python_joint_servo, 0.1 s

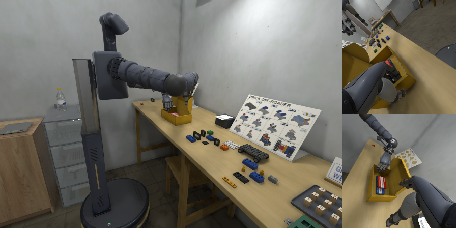R joints 73 64 -76 111 102 -45 -26, 506 -166 219, 9 19 -98, 42 88 21, 96, tips 15 -12 123, 21 101 126, 4 106 125, -12 107 122, -28 104 102. L joints 50 41 -62 90 92 -68 -59, 494 132 59, 0 0 -100, 9 100 0, 27, tips 16 -26 124, 21 -68 125, 4 -67 125, -12 -67 121, -27 -68 109. Torso joints 806. Base. Camera -91 -1088 477, 44 84 -32, 89 -46 3
right.servo_j([1.269, 1.112, -1.323, 1.937, 1.780, -0.788, -0.456])
right.gripper.move(0.096)
right.move_thumb(0.015, -0.012, 0.123)
right.move_index(0.021, 0.101, 0.126)
right.move_middle(0.004, 0.106, 0.125)
right.move_ring(-0.012, 0.107, 0.122)
right.move_little(-0.028, 0.104, 0.102)
left.servo_j([0.880, 0.722, -1.090, 1.579, 1.614, -1.187, -1.034])
left.gripper.move(0.027)
left.move_thumb(0.016, -0.026, 0.124)
left.move_index(0.021, -0.068, 0.125)
left.move_middle(0.004, -0.067, 0.125)
left.move_ring(-0.012, -0.067, 0.121)
left.move_little(-0.027, -0.068, 0.109)
torso.move(0.806)
base.move(0.000, 0.000, 0.000)

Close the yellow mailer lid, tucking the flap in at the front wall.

right.servo_j([1.313, 1.084, -1.271, 1.875, 1.875, -0.894, -0.531])
right.move_thumb(0.015, -0.012, 0.124)
right.move_index(0.021, 0.105, 0.124)
right.move_middle(0.004, 0.107, 0.126)
right.move_little(-0.029, 0.104, 0.102)
left.servo_j([0.898, 0.789, -1.053, 1.703, 1.588, -1.163, -0.834])
left.move_thumb(0.016, -0.027, 0.124)
left.move_index(0.021, -0.067, 0.125)
left.move_middle(0.005, -0.067, 0.125)
left.move_ring(-0.012, -0.068, 0.122)
left.move_little(-0.027, -0.070, 0.110)
